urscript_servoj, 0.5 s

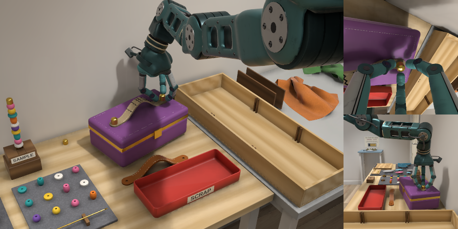R joints 34 59 28 27 -87 82, 570 -306 119, -7 -22 -97, -46 -86 22, 24, tips 0 -20 153, 18 10 153, -18 10 153. Torso joints 723. Base. Camera -95 508 754, 51 -66 -56, -78 -63 3
servoj([0.5889, 1.0274, 0.4803, 0.4732, -1.5261, 1.4331])
rq_move(213)
set_thumb([0.000, -0.020, 0.153])
set_index([0.018, 0.010, 0.153])
set_middle([-0.018, 0.010, 0.153])
set_torso([0.723])
set_base([0.000, 0.000, 0.0000])

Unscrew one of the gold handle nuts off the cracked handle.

servoj([0.5873, 1.0423, 0.4430, 0.4507, -1.5787, 1.2596])
rq_move(255)
set_thumb([0.000, -0.004, 0.146])
set_index([-0.001, -0.001, 0.144])
set_middle([0.001, -0.001, 0.144])
set_base([0.000, 0.000, 0.0004])
